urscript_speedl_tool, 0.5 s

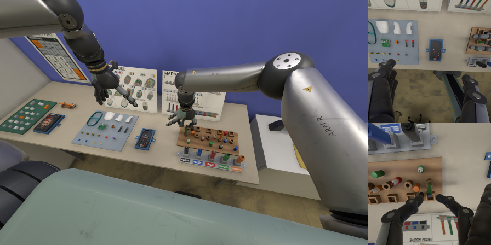R 11 583 401, 1 100 0, -98 1 18, 24, tips 0 -22 145, 23 102 129, 0 20 146, -23 102 129. L -286 379 388, 0 100 0, 98 0 -21, 126, tips 0 76 145, 23 -74 147, 0 -74 147, -23 -74 147. Base. Camera 708, 0 81 58, 100 0 0

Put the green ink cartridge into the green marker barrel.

speedl(in_tool([-0.003, 0.001, 0.036, 0.00, 0.00, 0.00]), a=5) # right
rq_move(208) # right
set_thumb([0.000, 0.003, 0.000]) # right
set_index([0.000, 0.000, 0.000]) # right
set_middle([0.000, -0.002, 0.000]) # right
set_ring([0.000, 0.000, 0.000]) # right
speedl(in_tool([0.000, 0.000, 0.000, 0.00, 0.00, 0.00]), a=5) # left
rq_move(0) # left
set_thumb([0.000, 0.000, 0.000]) # left
set_index([0.000, 0.000, 0.000]) # left
set_middle([0.000, 0.000, 0.000]) # left
set_ring([0.000, 0.000, 0.000]) # left
set_base([0.000, 0.000, 0.000])
